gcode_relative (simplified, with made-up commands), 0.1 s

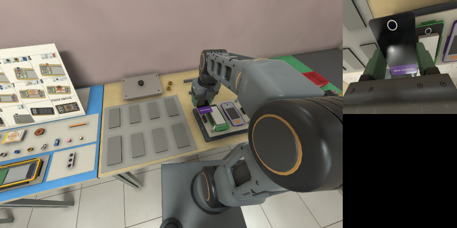R 385 2 116, 0 1 -100, 16 -99 -1, 57. Base. Head -4 54. Camera 13 161 548, 58 -4 -81, -7 -100 0

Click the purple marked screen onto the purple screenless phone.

G91 G1 X-4.2 Y-22.4 Z0.1 A0.0 B0.0 C0.0 S51.4
